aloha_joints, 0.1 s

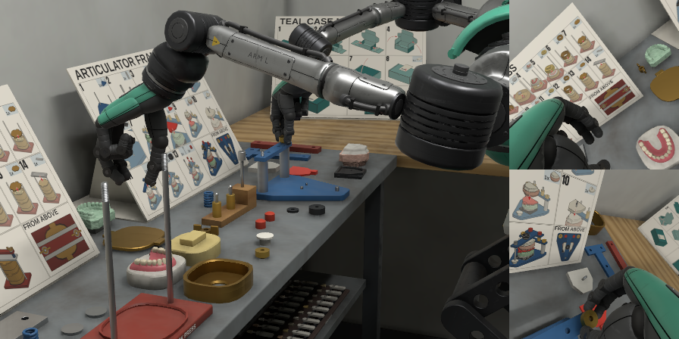R joints 113 35 -104 107 67 -101 123, 526 -142 98, 1 0 -100, 60 -80 0, 15, tips 14 30 124, 23 61 125, 6 60 125, -10 43 57, -22 41 52. L joints 85 87 -62 102 82 -66 16, 526 440 174, 0 0 -100, -100 1 0, 28, tips 15 -26 124, 23 -69 125, 6 -68 125, -10 -40 66, -21 -39 59. Torso joints 201. Base. Camera -33 1378 479, 37 -89 -27, -93 -38 -1
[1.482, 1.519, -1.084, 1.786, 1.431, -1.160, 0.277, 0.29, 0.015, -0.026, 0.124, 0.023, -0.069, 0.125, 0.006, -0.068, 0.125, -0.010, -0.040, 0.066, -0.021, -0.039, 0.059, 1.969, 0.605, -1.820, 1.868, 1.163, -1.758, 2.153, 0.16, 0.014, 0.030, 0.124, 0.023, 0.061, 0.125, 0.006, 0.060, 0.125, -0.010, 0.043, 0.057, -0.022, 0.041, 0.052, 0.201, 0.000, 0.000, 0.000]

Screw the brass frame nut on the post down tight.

[1.484, 1.520, -1.082, 1.786, 1.434, -1.163, 0.276, 0.29, 0.015, -0.026, 0.124, 0.023, -0.069, 0.125, 0.006, -0.068, 0.125, -0.010, -0.040, 0.065, -0.021, -0.039, 0.059, 2.055, 0.428, -1.941, 1.639, 1.461, -1.853, 2.517, 0.00, 0.017, 0.042, 0.121, 0.022, 0.057, 0.124, 0.006, 0.055, 0.123, -0.010, 0.043, 0.057, -0.022, 0.041, 0.051, 0.200, 0.000, 0.000, 0.000]
